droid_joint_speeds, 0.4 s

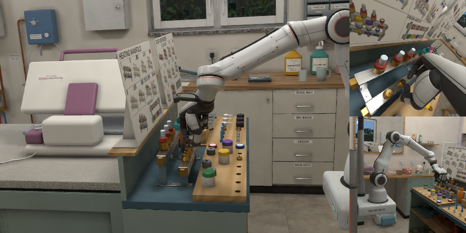R joints -8 13 102 -60 67 74, 650 -30 966, 3 1 -100, 47 -88 0, 8, tips 25 47 154, 25 88 156, 9 64 89, -15 61 79, -31 59 72. Torso joints 442. Base. Camera 450 1349 1435, 17 -95 -25, -98 -17 -5

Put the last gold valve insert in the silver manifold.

[0.06, -0.26, 0.41, -0.13, 0.37, 0.46, 0.90, 0.000, -0.007, 0.002, -0.001, 0.005, 0.000, 0.000, -0.005, 0.032, 0.000, -0.007, 0.020, 0.000, -0.007, 0.022, 0.000, 0.000, 0.000, 0.000]
